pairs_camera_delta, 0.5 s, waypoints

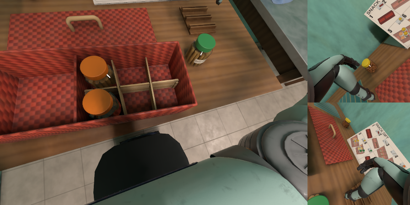R 133 -275 248, -12 27 96, -65 -75 13, 61, tips 12 2 104, 18 76 105, 3 76 105. L -377 -287 168, -17 7 98, 24 97 -3, 76, tips 13 5 104, 18 -84 105, 3 -83 105. Base. Head -17 52. Camera 309, 12 -27 -96

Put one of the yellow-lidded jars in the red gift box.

R: position x=+0 y=+0 z=+0 rotation rx=-0.1 ry=-0.2 rz=-0.1 thumb thumb_x=+0 thumb_y=+0 thumb_z=+0 index index_x=+0 index_y=+0 index_z=+0 middle middle_x=+0 middle_y=+0 middle_z=+0 | L: position x=-19 y=-53 z=+30 rotation rx=+0.0 ry=+0.0 rz=+0.4 thumb thumb_x=+0 thumb_y=+0 thumb_z=+0 middle middle_x=+0 middle_y=+0 middle_z=+0 | base forward=+0 left=-1 turn_left=+0.0
